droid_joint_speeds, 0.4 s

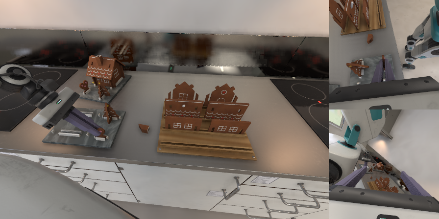R joints 19 50 60 132 -40 88 -21, 234 -238 414, 36 93 -7, 88 -32 35, 128. L joints 43 114 -66 118 -44 54 -84, 308 383 51, 21 -54 -82, -94 -35 -1, 7. Torso joints 389. Base. Head 25 44. Camera 144 35 453, 64 31 -70, 43 -90 0

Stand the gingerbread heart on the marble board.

[0.00, 0.00, 0.00, 0.00, 0.00, 0.00, 0.00, 0.00, 0.00, 0.00, -0.01, 0.00, 0.00, -0.01, -0.01, 0.87, 0.000, 0.000, 0.000, 0.000, 0.00, 0.00]
